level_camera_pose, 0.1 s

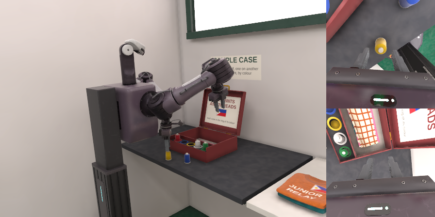R 307 356 1552, 16 92 37, 82 -33 47, 36. L -16 574 1554, 0 100 0, -13 0 -99, 53. Base. Camera 653, -2 21 98, 100 8 0
R577589638516592537582467547036 L496643638500600500487500401053 B500500500

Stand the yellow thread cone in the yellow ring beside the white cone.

R581585639517589542577462552036 L496650638500600500487500401053
